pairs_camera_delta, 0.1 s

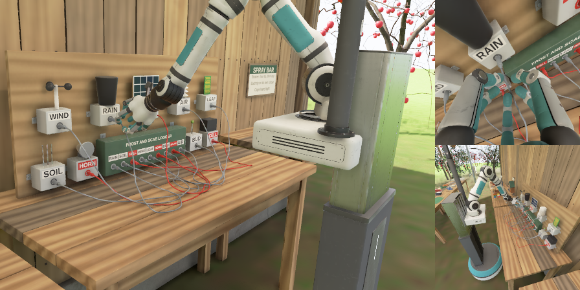R -321 -80 1333, -70 35 62, 41 91 -6, 31, tips 0 -24 147, 23 -7 147, 14 19 147, -14 19 146, -23 -7 146. Base. Camera 514, 6 -97 -25

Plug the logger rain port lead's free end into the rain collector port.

position x=+36 y=+2 z=-28 rotation rx=-4.3 ry=+2.9 rz=-6.4 grip=+19 thumb thumb_x=+0 thumb_y=-11 thumb_z=+0 index index_x=+10 index_y=-3 index_z=+0 middle middle_x=+6 middle_y=+9 middle_z=+0 ring ring_x=-7 ring_y=+9 ring_z=+0 little little_x=-10 little_y=-4 little_z=+0 | base forward=+0 left=+0 turn_left=+0.0
